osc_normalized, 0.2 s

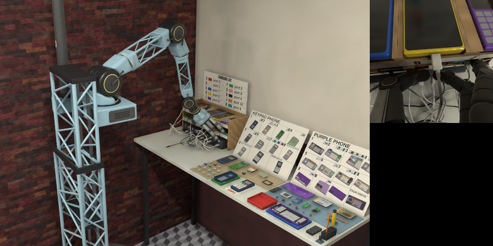R 841 111 98, 60 -11 -79, -12 -99 5, 6, tips 0 -16 158, 30 99 174, 0 13 159, -30 96 176. Camera -784 -1840 1063, 55 76 -34, 81 -58 1

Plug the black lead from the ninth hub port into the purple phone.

[-0.051, -0.005, 0.002, 0.000, 0.000, 0.000, 0.92, 0.000, -0.065, 0.023, 0.000, 0.127, -0.073, 0.000, 0.074, 0.032, 0.000, 0.115, -0.069]
